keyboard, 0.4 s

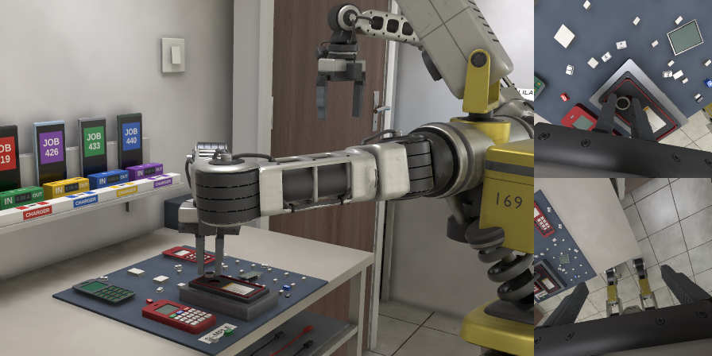R 169 134 1375, 0 100 0, 73 0 68, 110. L -99 402 1082, -1 100 0, 100 1 -3, 21. Base. Camera 466, 0 20 98, 100 -2 0

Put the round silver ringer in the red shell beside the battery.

L> d7 f5 s2 x2
